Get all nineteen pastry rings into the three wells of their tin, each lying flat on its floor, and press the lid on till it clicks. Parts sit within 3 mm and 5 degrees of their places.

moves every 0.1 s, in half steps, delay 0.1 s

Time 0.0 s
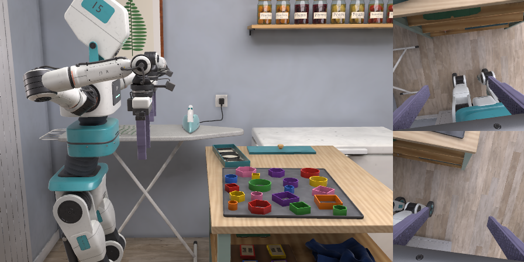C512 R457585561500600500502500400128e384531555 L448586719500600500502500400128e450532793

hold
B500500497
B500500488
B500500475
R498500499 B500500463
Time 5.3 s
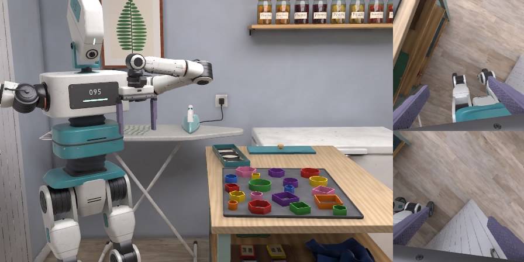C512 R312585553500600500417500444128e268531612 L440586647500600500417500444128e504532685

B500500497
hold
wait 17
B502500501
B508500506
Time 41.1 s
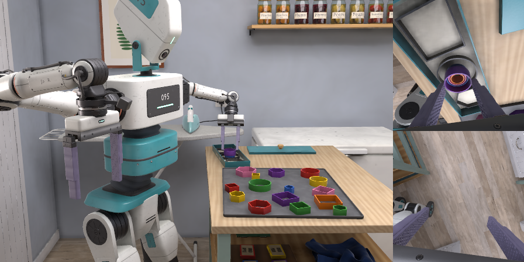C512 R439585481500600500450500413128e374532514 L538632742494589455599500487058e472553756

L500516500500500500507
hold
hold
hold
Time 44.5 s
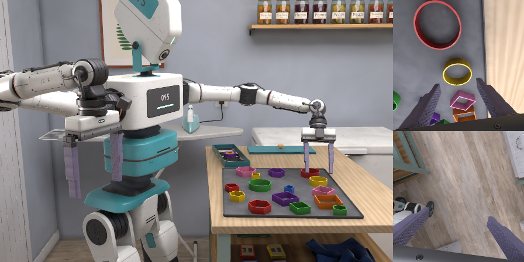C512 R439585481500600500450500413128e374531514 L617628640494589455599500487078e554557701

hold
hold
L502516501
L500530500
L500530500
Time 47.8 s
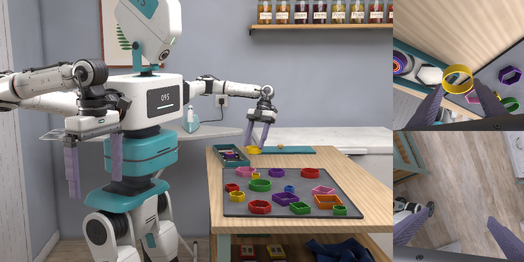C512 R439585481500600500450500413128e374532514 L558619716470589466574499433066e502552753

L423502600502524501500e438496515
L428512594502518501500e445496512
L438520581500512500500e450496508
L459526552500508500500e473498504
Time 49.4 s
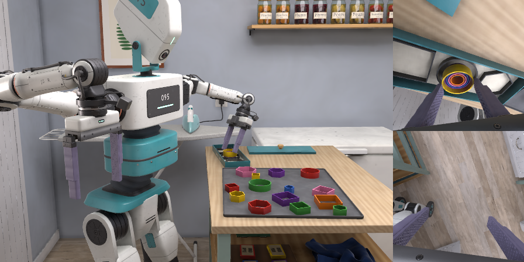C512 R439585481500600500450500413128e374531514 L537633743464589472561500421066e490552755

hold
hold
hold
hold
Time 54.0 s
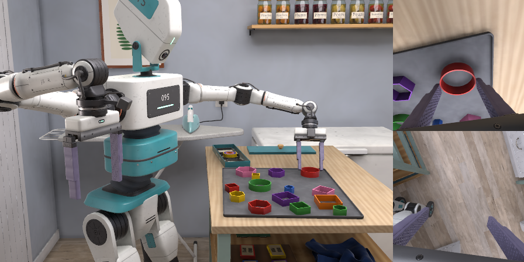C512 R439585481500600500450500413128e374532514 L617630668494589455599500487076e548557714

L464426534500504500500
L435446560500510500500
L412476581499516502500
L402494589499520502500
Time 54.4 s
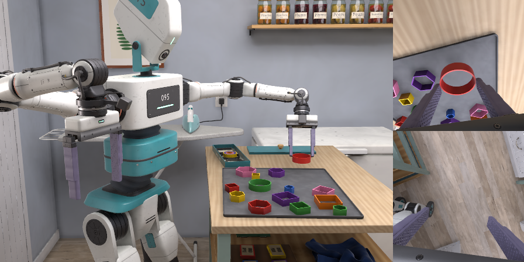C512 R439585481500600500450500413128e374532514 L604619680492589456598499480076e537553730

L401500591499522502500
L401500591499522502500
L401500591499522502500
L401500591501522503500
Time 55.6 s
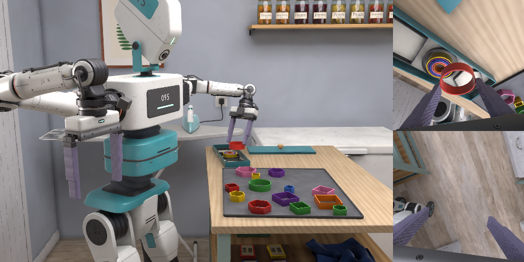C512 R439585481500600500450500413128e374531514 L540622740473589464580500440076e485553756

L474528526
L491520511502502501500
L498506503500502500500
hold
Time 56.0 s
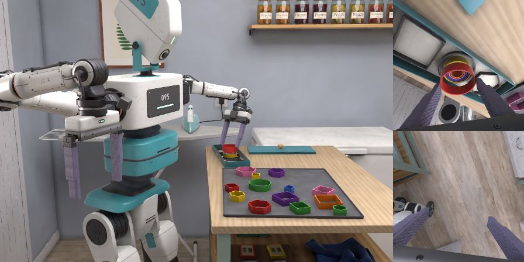C512 R439585481500600500450500413128e374531514 L537625742472589464579500439076e483553756

hold
L501508498
L501516498
L503524499
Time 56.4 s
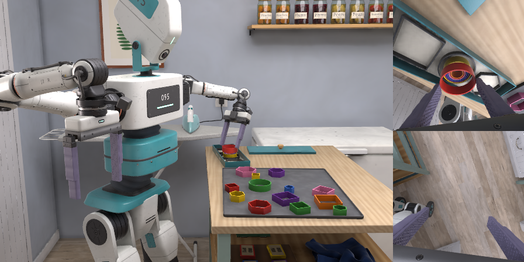C512 R439585481500600500450500413128e374531514 L538627742472589464579500439076e483553756

L502530501
L500530500
L500528500500500500510
L500518500500500500507
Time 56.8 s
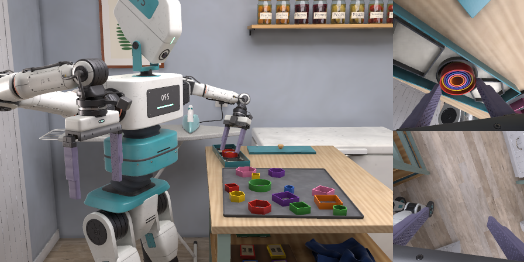C512 R439585481500600500450500413128e374531514 L538634742472589464579500439078e485554756

hold
hold
hold
hold
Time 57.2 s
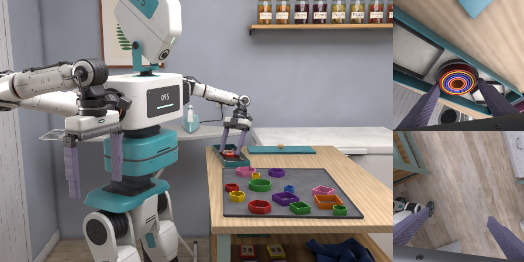C512 R439585481500600500450500413128e374531514 L538634742472589464579500439083e485554756

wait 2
L500484500
L500466496
L505448474500502500500e490498501
L510440447500506500500e497500501
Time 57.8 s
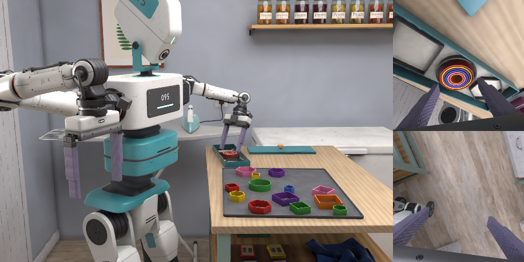C512 R439585481500600500450500413128e374531514 L538627740472589464579500439083e483553756

L515456417500514500500e517498499
L519480393500520500513e540498497
L521494383499524502500e556502494
L520498380499526502500
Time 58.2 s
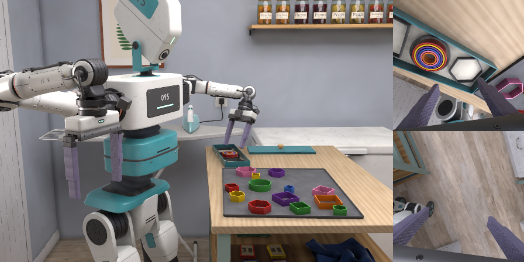C512 R439585481500600500450500413128e374531514 L542621718467589469570501428083e491553755

L520500380498528499500
L519500382498526499500
L521500383497526501500
L521500383497526501500
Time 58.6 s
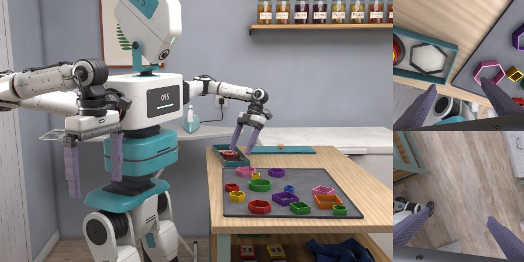C512 R439585481500600500450500413128e374531514 L546621692461589476553501415096e510552750

L521500383498526499500
L521500383498526499500
L523500384500526500500
L523500384500526500500e596498410
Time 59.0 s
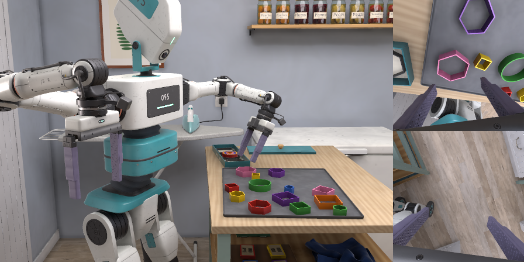C512 R439585481500600500450500413128e374531514 L551621666457589485535501406096e533553735

L524500382498526499500e587494402
L523502384498526499500
L520512392498520499500
L516522405498514499500
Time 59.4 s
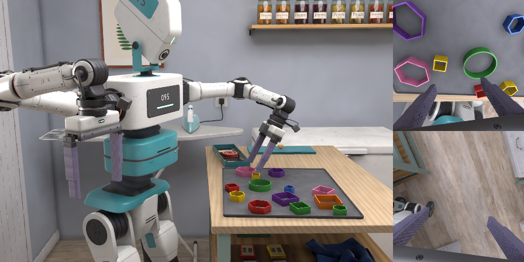C512 R439585481500600500450500413128e374531514 L555622641455589493516501401096e550553711

L511528438
L507528471
L503518492498500499500
hold
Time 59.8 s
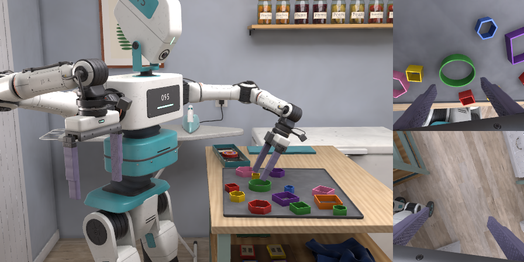C512 R439585481500600500450500413128e374531514 L557627632455589494513500401096e553555702

hold
hold
L502516501
L500532500
L500532500
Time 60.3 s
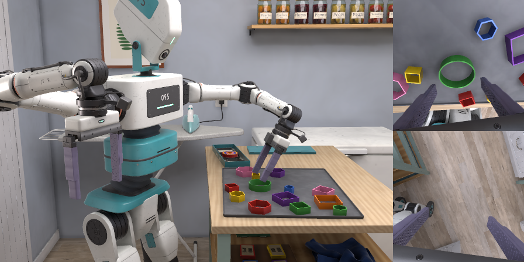C512 R439585481500600500450500413128e374531514 L557631632455589494513500401096e553557702

L500522500500500500484
L500512500
L500506500
hold
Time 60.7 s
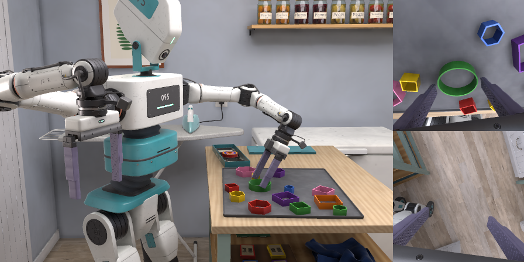C512 R439585481500600500450500413128e374531514 L557634632455589494513500401086e553558701

hold
hold
L500502500500500500494
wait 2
L500486500
L498466503
L496440517e493468526
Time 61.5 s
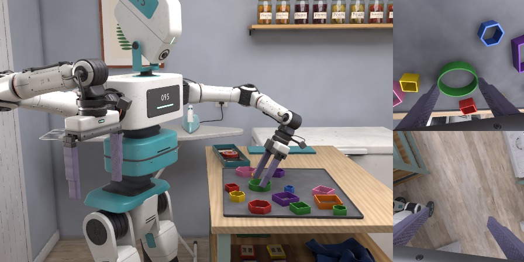C512 R439585481500600500450500413128e374531514 L557631632455589494513500401085e553557702

L493426541500496500500
L487444575500492500500
L479474606501488503500
L476492618501484503500
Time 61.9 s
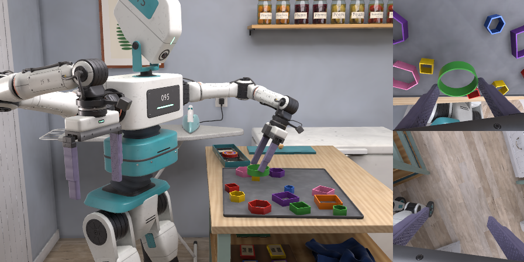C512 R439585481500600500450500413128e374532514 L555620644456589492518500402085e546552718

L477498621502482501500
L477500621502482501500
L478500619502484501500
L478500619502484501500
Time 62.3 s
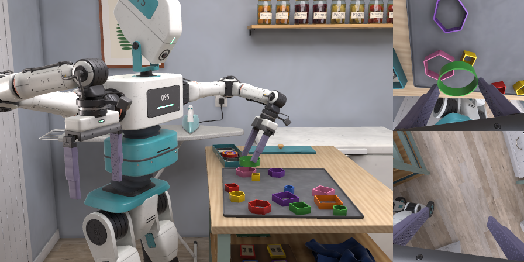C512 R439585481500600500450500413128e374532514 L550619671457589486531500405085e527552740

L478500619502482501500
L477500621502482501500
L480500620500482500500e406504539
Re499496502 L480502620500482500500e414508530
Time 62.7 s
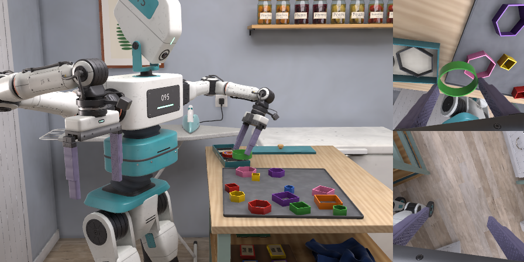C512 R439585481500600500450500413128e374532514 L545619698459589480544500410085e506553751

L478502619502482501500e424506522
L478502619502484501500e435494515
L480502620502484501500e448480507
L480510611502486501500e463482505
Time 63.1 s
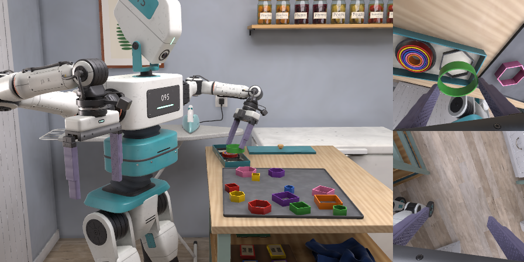C512 R439585481500600500450500413128e374531515 L540619724462589474556499417085e491551755

L482520598503490499500e476496504
L489526565e487502501
L497526531
L501518510
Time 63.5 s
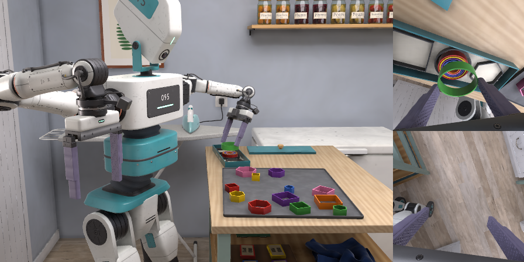C512 R439585481500600500450500413128e374531515 L537624742464589472561500421085e488551756

hold
L500500500
hold
L500502500
L500508500
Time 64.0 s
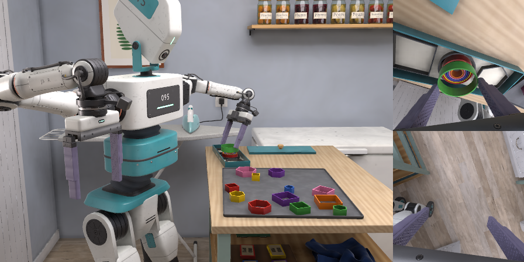C512 R439585481500600500450500413128e374531514 L537625743464589473561500421085e488551756

L502516501
L503524499
L501530498
L500532500
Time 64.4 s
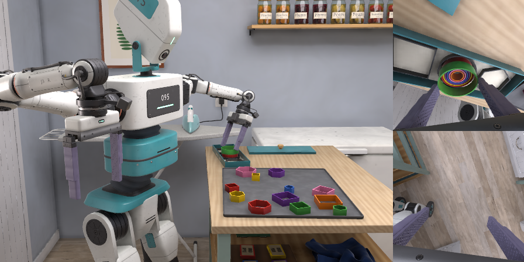C512 R439585481500600500450500413128e374531514 L537629743464589473561500420085e489551755

L500528500500498500510
L502516501500498500507
hold
L500500500
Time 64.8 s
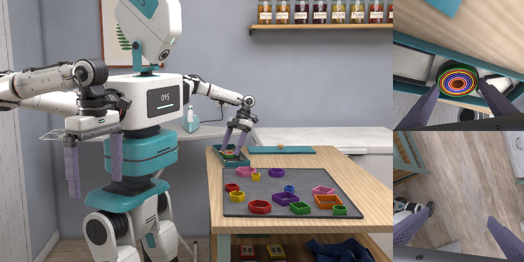C512 R439585481500600500450500413128e374531514 L538634743464589472561500421085e490551755

hold
hold
hold
hold
L500484500
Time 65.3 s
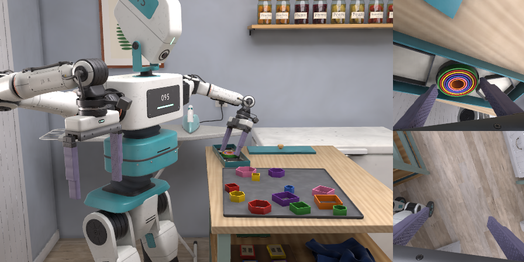C512 R439585481500600500450500413128e374531514 L537634743464589472561500421092e490551755

L500466496
L510448473
L520438446e503502499
L532456414e524506496
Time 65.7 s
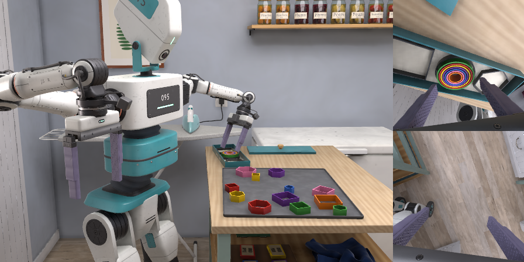C512 R439585481500600500450500413128e374531515 L539625739464589472561500421092e490551755

L542482391500498500460e545506493
L544496381499496502460e557504489
L544498381497496501460e565504485
L544500381e570504481
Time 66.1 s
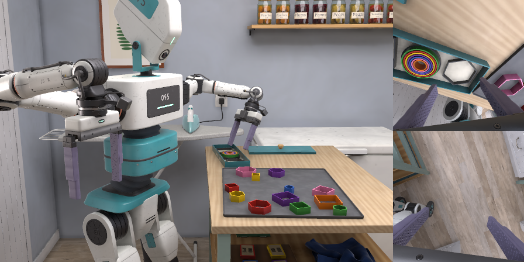C512 R439585481500600500450500413128e374531514 L548621715464589472563501422092e501552753

L544500381498496499500
L544500381500496500472
L544500381500496500500
L545500382498496499500
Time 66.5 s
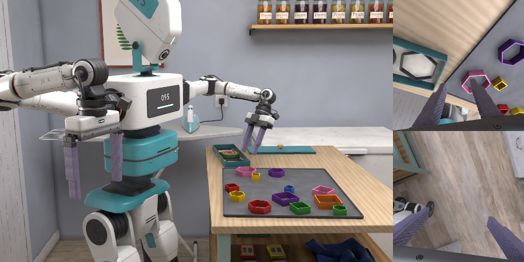C512 R439585481500600500450500413128e374531515 L557621689465589472564501423052e519552745

L545500382498496499500
L544500383498496499500
L544500383498496499500
L545500382e572500422
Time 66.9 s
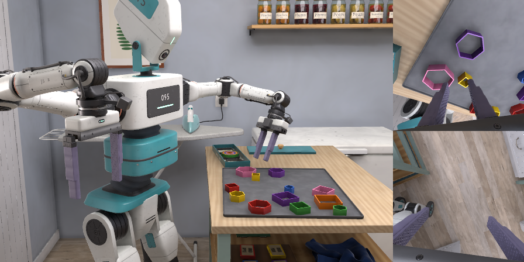C512 R439585481500600500450500413128e374531515 L568621659465589470566501425042e537554731

L544500381499496497500e567496415
L545500382499496497500
L544502383498496499500
L540512390
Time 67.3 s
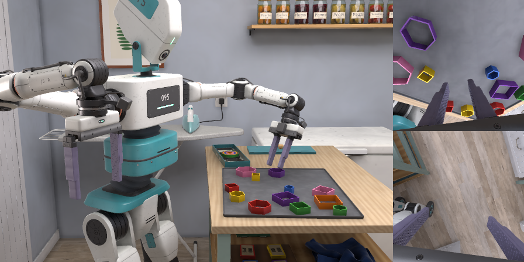C512 R439585481500600500450500413128e374531514 L576621636466589470568501426042e551554710

L536522404
L525528440
L513530473499498497500
L504520493
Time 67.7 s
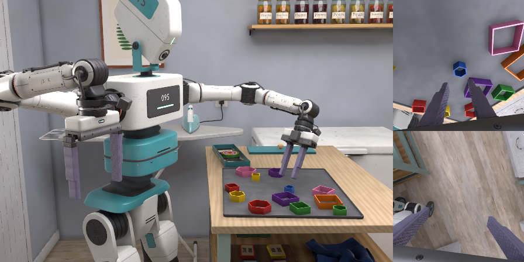C512 R439585481500600500450500413128e374531514 L583627618467589469569500427042e555557695

hold
L502502501500500500500
hold
hold
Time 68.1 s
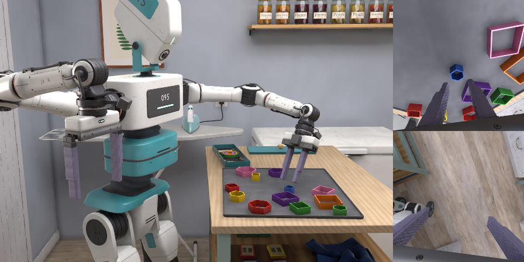C512 R439585481500600500450500413128e374531514 L583628618467589469569500428042e555557694

L499514502
L499530502
L500532500500498500500
L501522498500498500487
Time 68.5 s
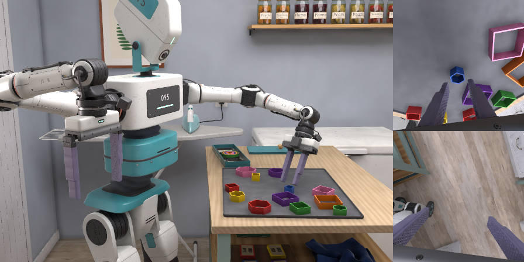C512 R439585481500600500450500413128e374531514 L583632618467589469569500428042e555559694

L500512500
hold
hold
L500500500
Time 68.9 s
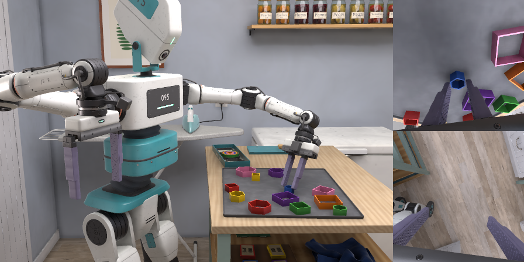C512 R439585481500600500450500413128e374531514 L583634618467589469570500428032e555560694

hold
L500500500500500500496
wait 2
L500484500
L500462504
L490438522
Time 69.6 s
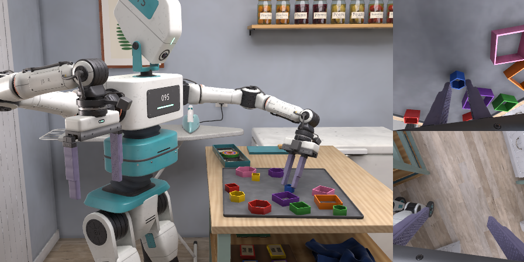C512 R439585481500600500450500413128e374531514 L582629619467589469569500428032e555558695

L480428546500498500500e484464561
L466446578500492500500e470468595
L453476606499488502500
L447496618501486503500
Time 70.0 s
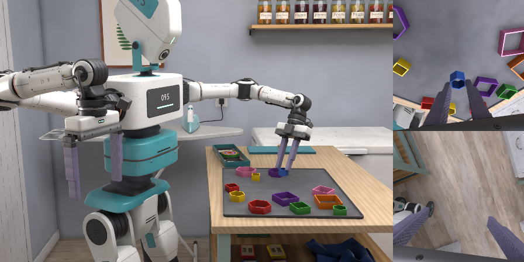C512 R439585481500600500450500413128e374532514 L575619638471589466575499433032e548553715

L449498619501486503500
L449500619501484503500
L446502620501484503500
L448502621501484503500
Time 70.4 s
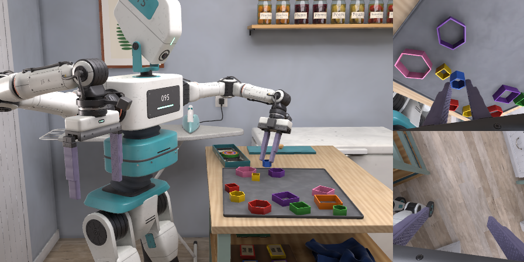C512 R439585481500600500450500413128e374532514 L563619664475589463582500443032e529553738

L449500619502484501500
L449500619502486501500
L449500619499486502500
L449500619499484502500e385500538
